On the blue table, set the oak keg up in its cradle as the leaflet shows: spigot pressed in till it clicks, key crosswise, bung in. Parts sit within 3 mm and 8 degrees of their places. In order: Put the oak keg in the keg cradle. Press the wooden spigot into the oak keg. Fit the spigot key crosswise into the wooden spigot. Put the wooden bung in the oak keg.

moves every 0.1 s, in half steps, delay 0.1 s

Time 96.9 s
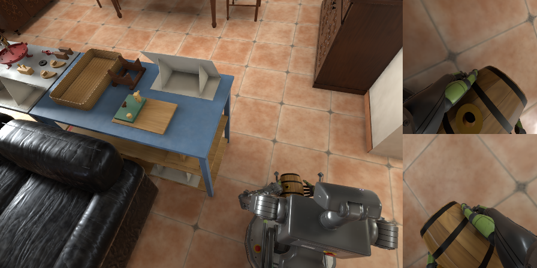C558 R635911378416550522554582518023t569587587i531622614m505630621r480622616l456604600e682828298 L616917378587549506549417472023t568412586i531378615m505370621r480378616l456396600e533831333

B490501497
B491501498
Li500516506 B492501498
B492501498
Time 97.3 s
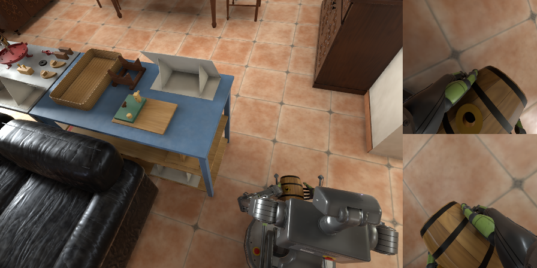C558 R634911373416550523554582517023t569587587i531622614m506630621r480622616l456604600e681828293 L615917373587549506548417472023t568412586i531378615m505370621r480378616l456396600e532831330

Rr501494504 B492502498
B493501499
B494501499
B495501499
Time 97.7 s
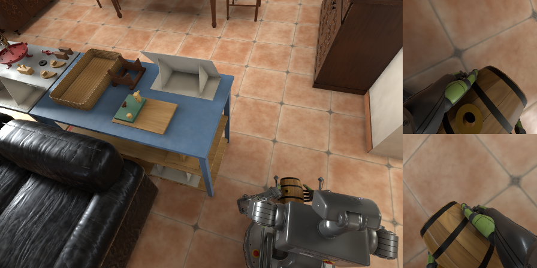C558 R633911370417550523554582517023t569587587i531622614m506630621r480623616l456604600e679828290 L614917370587549505548417471022t568412586i531379614m505370621r480378616l456396600e531831328

B496501498
Li500515507 B496500499
B497500499
Rr501493503 Ll502508503 B498500500
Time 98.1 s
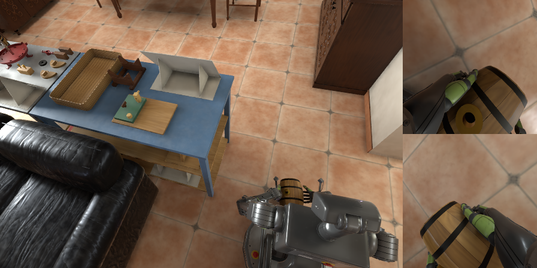C558 R633911368417550523554582517023t569587587i531622614m506630621r480623616l456604600e679828288 L614917369587549505548417471022t568411586i531378614m505370621r480378616l456396600e531831326

hold
B498501499
B488502497
B473504494
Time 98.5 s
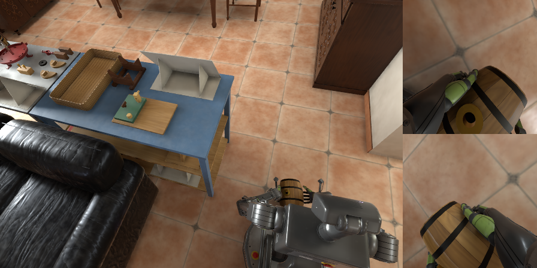C558 R633911367417550524554583516023t569587587i531622614m506630621r480623616l456604600e678828286 L613917368587549504548417471022t568411586i531378615m505370621r480378616l456397600e530831325

Rr501493503 B461506491
B456507489
Ll502506503 B461506490
Ri499483507 B474504494
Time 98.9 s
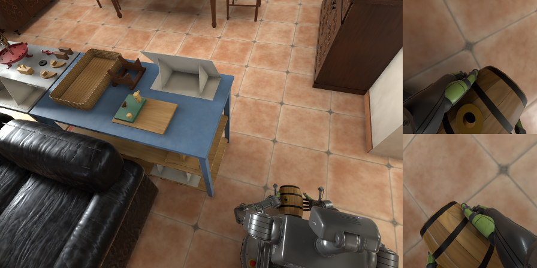C558 R628911350417550526555582515023t569587587i531622614m506630621r480622615l456604600e671828267 L609917351587549502547417470022t567411586i531378615m505370621r480378616l456397600e524831310

hold
Ll503506504
hold
hold
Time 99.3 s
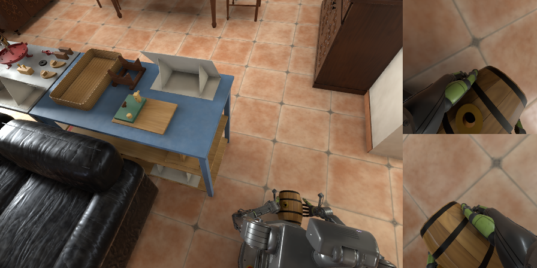C558 R627911346417550527555583515023t569587587i531622614m505630621r480622615l456604600e670828265 L608917347587549502547417470022t567411586i531378615m505370621r480378616l456396600e523831308

hold
hold
R479490503503498507500 L521488497499502494500l503508504
R463482506506498513500r501493504 L537480494500504490500i501516506
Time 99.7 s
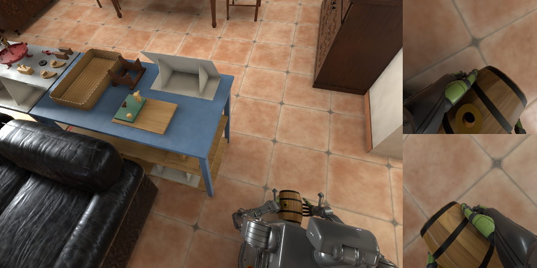C558 R627911347418550527555582515023t569587587i531621615m505630621r480622615l456604600e670828265 L608917348587549502547417470022t567411586i531378615m505370621r480378616l456396600e523831308

Rm501491504 L541480494l502507503
R465486507504496511500 L537480494i501514506
Ri500483507 L535484493i500514506
R465488507
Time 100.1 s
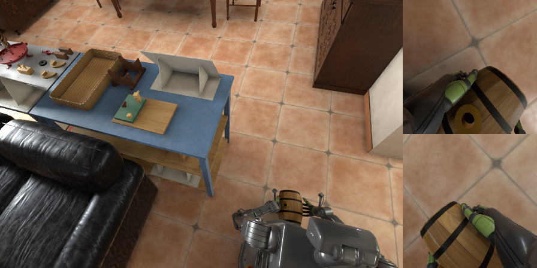C558 R627911346418550528555582515023t569587587i531622614m506630621r480623616l456604600e670828264 L608917348587549502547417469022t567411586i531379615m505370621r480378616l456396600e523831308

hold
Ll502509504
hold
R467490507504496513500 L533482493
L533482493497506491500
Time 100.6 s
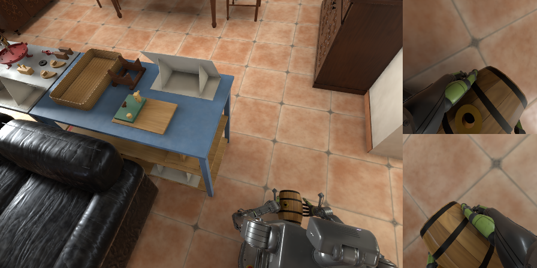C558 R627911346418550528555582515023t569587587i531622614m506630621r480623616l456604600e670828264 L608917348587549502547417469022t567411586i531379615m505370621r480378616l456396600e523831308

R465492505504498513500m500490505 L533480493499508492500l503508504
R467494505504500513500 L533478495499510492500i500514506
R467496505504502513500 L533478495499510492500
R467494505506502513500 L533476495499508492500
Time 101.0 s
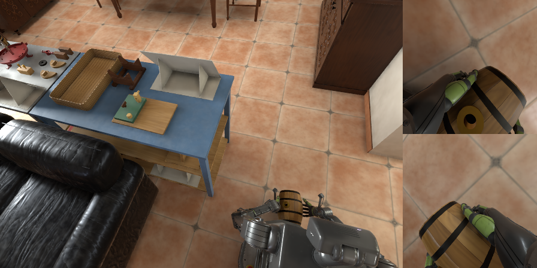C558 R627912346418549530554583514023t569587587i531622614m506629621r481622616l456604600e669829264 L607916348586550499547418467023t567412587i531378614m505370621r480378616l456397600e522830309

R467494505506502513500 L533478495497508491500
R467496505504502513500i499483508 L533478495497510491500t497500502
R467494507504500513500l500499500 L531478495499510492500
R467494505504500513500 L531478495499508492500t498499501
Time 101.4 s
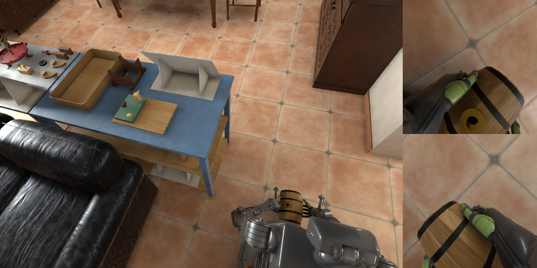C558 R626914346418547533553584512023t569587587i531622614m506629622r481622616l456604600e668829263 L607914348585552496548419466024t566413589i531378614m505370621r480377615l456397600e521829311

R467494507504502513500m500492504 L531478495499508492500
R467494505504502513500r500494503 L531476495500508490500t499499500i500515507
R467494507504502511500m499493504 L533478495500508490500t503499498m500501501
R467494507504502511500m499493503 L533480495498508490500t504500497r500502501l502507503
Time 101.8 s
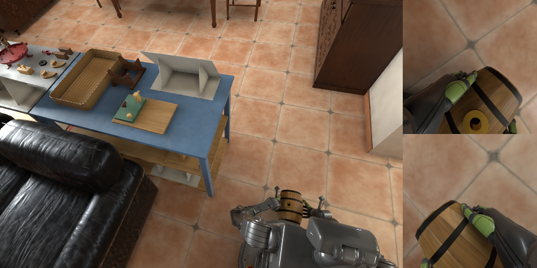C558 R626915346418545536552585511023t569588586i531623614m506628622r481621616l456604600e667830263 L607912348584553493548420464024t565412589i531378614m506369620r480376615l456397600e521828312

R467496507l500498501 L531486495498508490500
R469500505m499494503r500495502 L531492493t502501499i499516508m500503502
R469504507i499481507 L531500493r500503501
R469506507m500495502r499496502l500498501 L531504493r500503502l501506503
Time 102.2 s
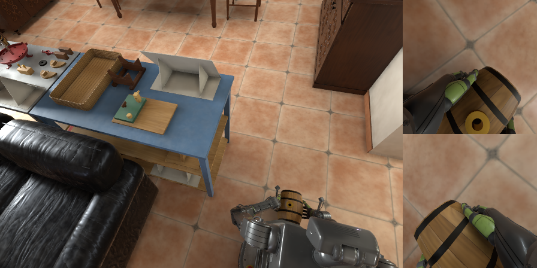C558 R626918346419544538551585511021t568589585i531622614m505628622r480621616l456604600e665830264 L607913348584554491548420463024t569412587i531378614m505368621r480377615l456398601e522828313

R469506507m500496502r499496502 L531506493i499516507m500503502
R469506507t500499502r499497501l500497501 L533506493m500504502r501503502l501505503
R468506509t501498502m500497502r500497501 L533506493r501504502
R468506509503498509500t501498503m500497501 L533506493i499516507
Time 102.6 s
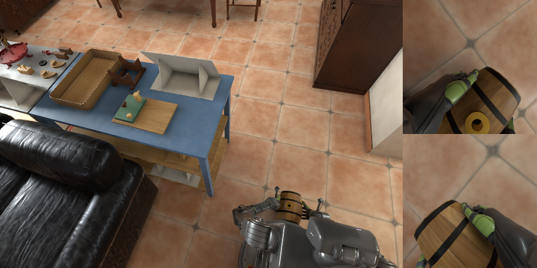C558 R626923346418544538551585511021t569589586i531622614m506628622r480621616l456604599e662831267 L607918348584554491548420463024t569413587i531378615m505369621r480377615l456398601e524829313

R469502507r500498501 L533504493l502504502
R469500507m500498501l500497502 L533500493m501504502
R468496509t500497503i498481508 Li499516506
Rt500497503 L534490491l501503501
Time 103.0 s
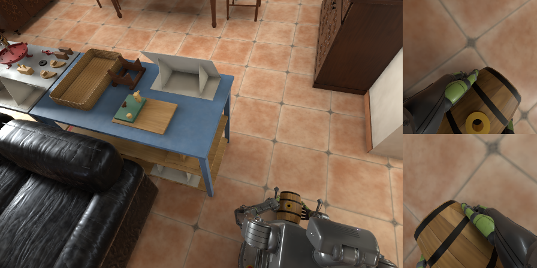C558 R626925346419543539551586511022t570588586i531621614m506628622r480621616l455603600e659831269 L607920349584554491548420463023t569413587i531378615m505370621r480378616l456399601e527829313

Rt500497503m500499500r500499501 Lr501503502l501502501
Rt499498503
Rm499500500r501500501 Ll501501501
Rm500501500
Rt498498503i498483508m500501500r501500500l501498501 Ll500501501
Rm500501499 Ll500501500
R469490505m500501499l501499502 Li499515507l500501500
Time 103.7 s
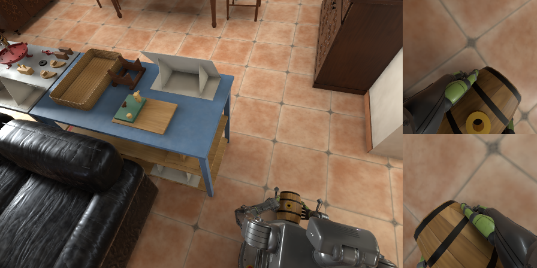C558 R626925346419544539551585510023t570587586i531622615m505629622r480621616l455603600e659831269 L607921349584554491548420463024t569413587i531378614m506370621r480377616l456398601e527829313

R471490504 L530490490e509496509
R475490502t497499503m500501500r500501500l502498502 L526490492m500504502l500500501
R482492501l501499501 L521490493l500500501
R486494500i498483507l501498500 L515492494r501504502l501500500
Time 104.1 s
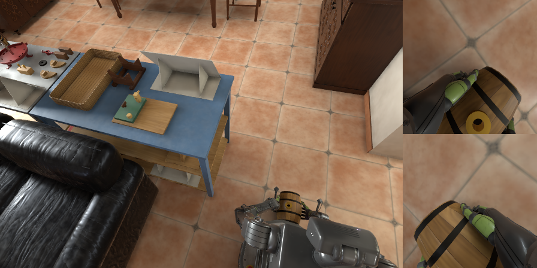C558 R626925346418543539550586511024t570586587i531621615m505630621r480622616l456603601e659831269 L607921349584553491547420463023t569413587i531379615m505370621r480378616l456397601e527829314

R492494499r500500499l501499500 L509494495i499515507l500500499
R496494497t497500502i499484506 L505494497499504492500r501503501l500499499
R503496496t498501501i499486505l500501499 L500494498i499512505l499499499
R507496497i499488504l499501499 L494496501i499510504m500499499r500499499
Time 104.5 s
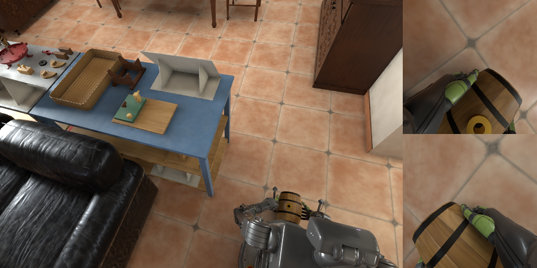C558 R628925345417542538549587512021t567586589i530615618m505630621r480622615l457602601e660831269 L605920349585552491545419463019t569413587i530385618m506373623r481381617l456397600e525828314

R515496496t501501499i500492503 L486498502i500507503m500497499r499497499
R523496495t502501498i500496502 L479496505i500503501r499497499
R528496492500498500500i501500500 L473496506i501499500m500498499
R530494490i501509497 L471494508i501493497
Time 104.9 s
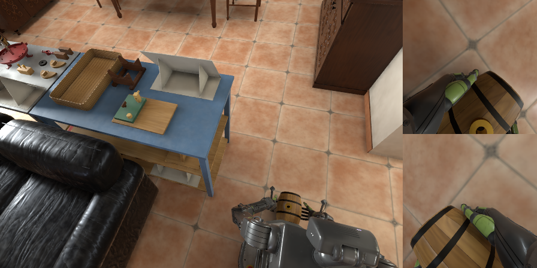C558 R632925344417540537548587512017t569587587i530609620m505630621r480622615l456603600e662830268 L601920350586550490543418463018t569413587i530390620m506370622r480378616l456397600e521827315

R523482493t500500499i501511495 L477482507i501490495
R514466498i501510495 L485468504i500491495
R506450499i500505497 L491452503e461486506
R500440498e543490460 L496442501e460484508
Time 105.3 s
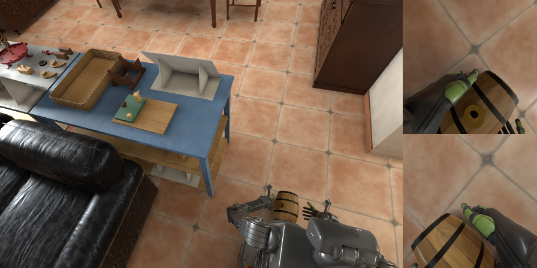C558 R636918343417541537548587512023t568588587i531621615m505630621r480622615l456603600e670828263 L597913351586550490543418463023t569413587i531379615m506370621r480378616l456397600e513825315

R498432498 L497436504e460482508
R498426500500502500500 L495434505501502496500
R498420498500502498500 L492432513499504494500
R496418497498502498500 L490434515
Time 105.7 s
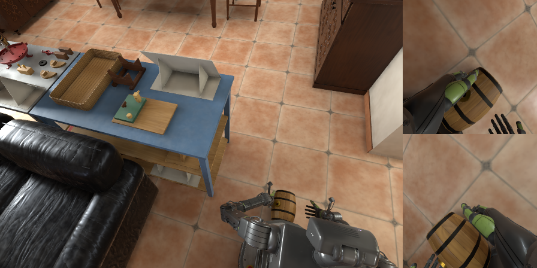C558 R636902343418542538550586511023t569587587i531621615m505630621r480622615l456603600e679826255 L596899352587549489542417463024t569413587i531378614m506370621r480377615l456397600e505821318

R496418497498502498500 L490432515499504494500
R496422497498502498500 L490438513499504494500
R496438497498502498500 L492450511499504496500e477474519
R498458498 L495466507
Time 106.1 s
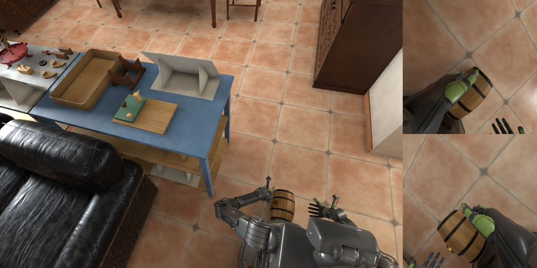C558 R635886342420546539552585509023t569587587i531621615m505630621r480622615l456603600e685822251 L594886355588546486538416462024t569413587i531378614m506370621r480378616l456397600e498815321

R498480500 L495484503
hold
hold
hold
hold
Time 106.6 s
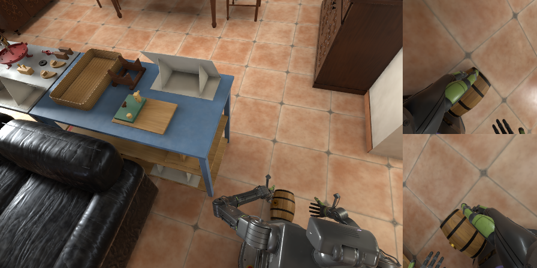C558 R635884342420545539552585509023t569587587i531621615m505630621r480622615l456603600e685822250 L593884355588545486538415462024t569413587i531378614m506370621r480378616l456397600e497814322

hold
R502500502 L502500502
L502502502
hold
hold
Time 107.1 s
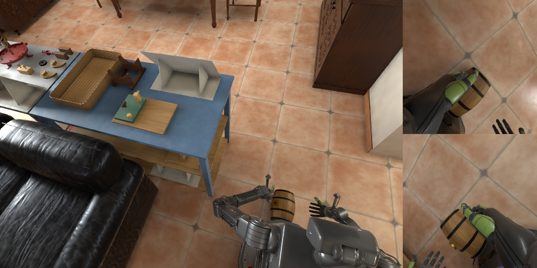C558 R635884342420545539552585509023t569587587i531621615m505630621r480622615l456603600e685822251 L593884355588545486538415462024t569413587i531378614m506370621r480378616l456397600e497814322

hold
R500498500 L500496500
R500494500e498496500 L500492500e498492502
R500486500e498488500 L498488500e500486502
R500480502e498480500 L500480502e500480500
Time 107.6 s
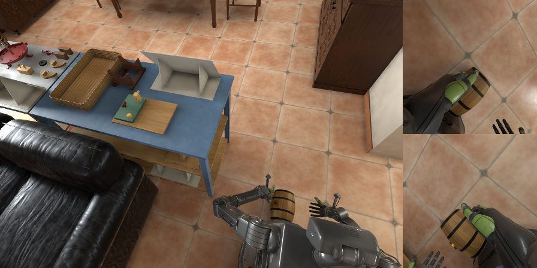C558 R635882342420545539552585509023t569587587i531621615m505630621r480622615l456603600e685821250 L593883355588545486538415462024t569413587i531378614m506370621r480378616l456397600e497812322

R500476500e498474500 L500474500e500474500
R500470500e500468500 L500468500e500468500
R500462500e500462500 L500464500e500464500
R502456500e502460500 L500458500e500460500
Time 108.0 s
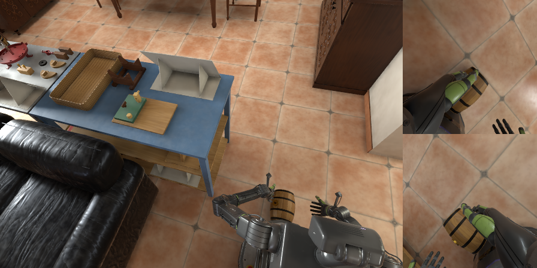C558 R635876342420545539552585509023t569587587i531621615m505630621r480622615l456603600e685814251 L593876355588545486538415462024t569413587i531378614m506370621r480378616l456397600e497805322

R500452500e502458498 L500452500e498458500
R500448500e502456498 L500448502e496456501
R500452500e502456500 L500452500e498456500
R500458500e500458500 L502456500e500458500
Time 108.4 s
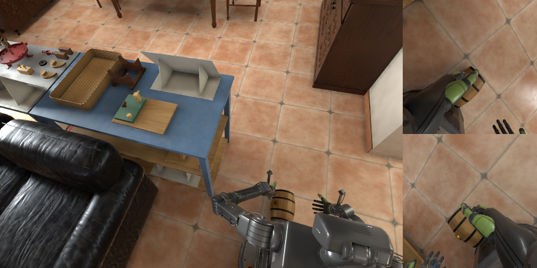C558 R635865342420545539552585509023t569587587i531621615m505630621r480622615l456603600e686804250 L593865356588546486538415463024t569413587i531378614m506370621r480378616l456397600e497796322

R500458500e500458500 L502458500e500458500
R500460500e500460500 L500458500e500460500
R500458500e500460500 L500458498e498460500
R500460500e500460500 L500462498e500460500
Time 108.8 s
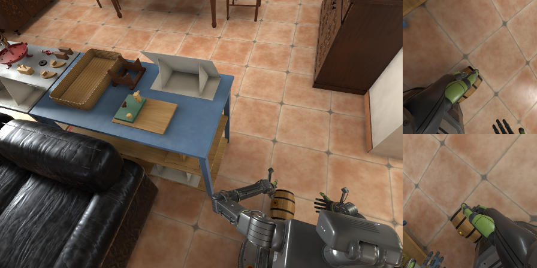C558 R635856342420545539552585509023t569587587i531621615m505630621r480622615l456603600e686795250 L593856355588546486538415463024t569413587i531378614m506370621r480378616l456397600e496787322

R500460500e500460500 L500460500e500460500
R500462500e500462500 L500460502e500462500
R500460502e500462500 L500460500e500462500
R500462500e500462500 L500462500e500462500
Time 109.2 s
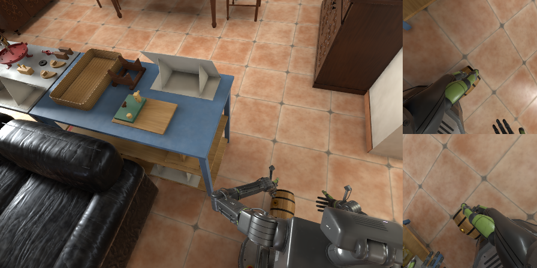C558 R635847342420545539552585509023t569587587i531621615m505630621r480622615l456603600e686786250 L593847356588545486538415462024t569413587i531378614m506370621r480378616l456397600e496778322

R500462500e500462500 L500462500e500462500
R500462500e500462500 L500460500e500462500
R500460500e500462500 L502460500e500462500
R500460500e500462500 L500460500e500462500
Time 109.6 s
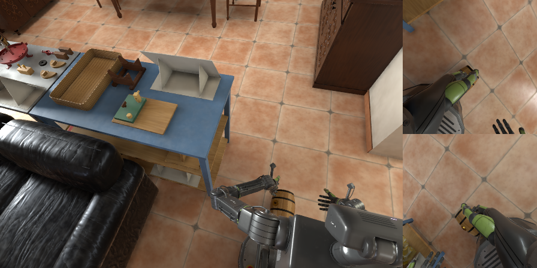C558 R635839342420545539552585509023t569587587i531621615m505630621r480622615l456603600e686778250 L593839356588545486538415462024t569413587i531378614m506370621r480378616l456397600e497769322

R500460500e500462500 L500462500e500462500
R500460500e500462500 L500462500e500462500
R500460500e500460500 L500460500e500462500
R500462500e500460500 L500460500e500460500
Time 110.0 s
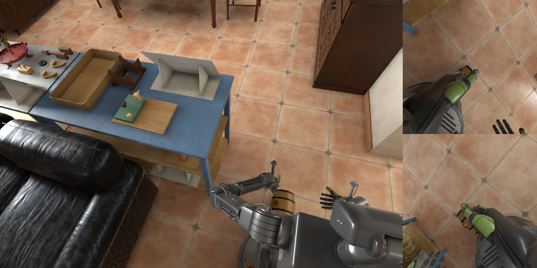C558 R635830342420545539552585509023t569587587i531621615m505630621r480622615l456603600e686769250 L593830356588546486538415462024t569413587i531378614m506370621r480378616l456397600e497761322

R500462500e498460500 L500460498e500460500
R500458500e500460500 L500458500e500460500
R500458500e500460500 L500458500e500460500
R500456500e500460500 L500456500e500460500
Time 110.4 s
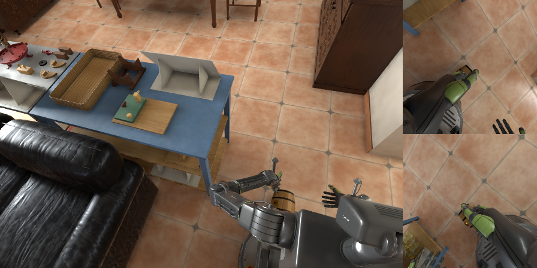C558 R635821342420545539552585509023t569587587i531621615m505630621r480622615l456603600e686760250 L593821356588545486538415462024t569413587i531378614m506370621r480378616l456397600e497752322

R500458500e500460500 L500460500e500460500
R500462498e500460500 L500462500e502462500
R500460500e500460500 L500460500e500460500
R500458500e500460500 L500458498e500460500
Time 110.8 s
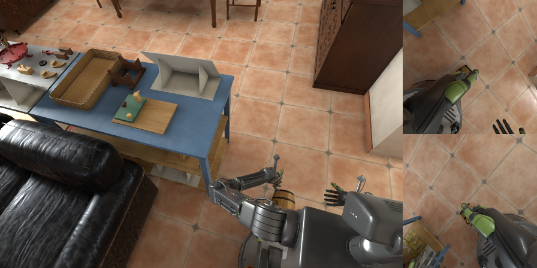C558 R635812342420545539552585509023t569587587i531621615m505630621r480622615l456603600e686751250 L593812356588545486538415462024t569413587i531378614m506370621r480378616l456397600e497743322

R500458500e500460500 L500458498e500460500
R500460500e500460500 L500460500e500460500
R500458500e500460500 L500458500e500460500
R500456500e500460500 L500456500e500460500
